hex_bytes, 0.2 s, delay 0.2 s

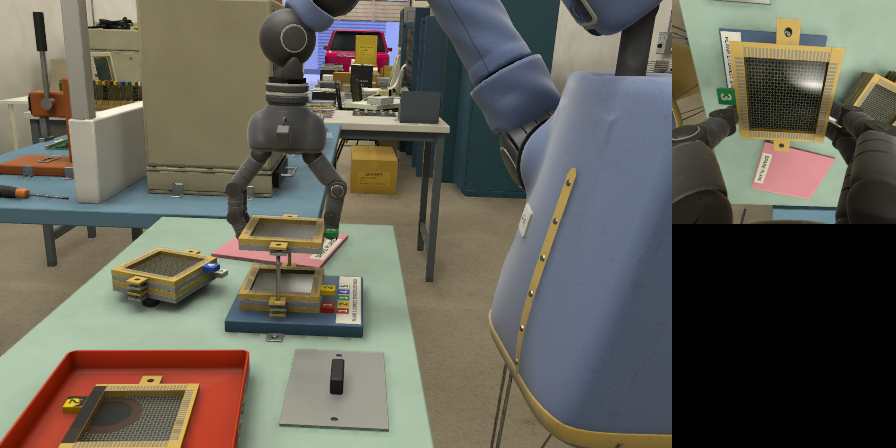R -67 257 843, 0 100 -1, -100 0 4, 107, tips 0 -67 177, 15 63 178, -15 63 178. Base. Camera 379, 1 29 96, 100 -3 0

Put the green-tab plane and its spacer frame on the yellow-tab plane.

8008038AF80080080065D800800800800800800800800800800800800
